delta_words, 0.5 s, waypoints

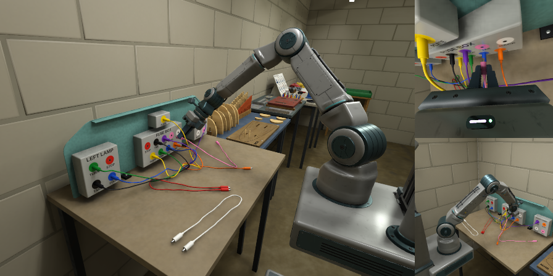R -101 369 932, -62 78 -7, 47 43 77, 11. Base. Camera 492, 2 37 93, 100 -4 0

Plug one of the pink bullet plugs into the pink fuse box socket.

R left 20 away 12 tipaway 0 close 11 B500500500
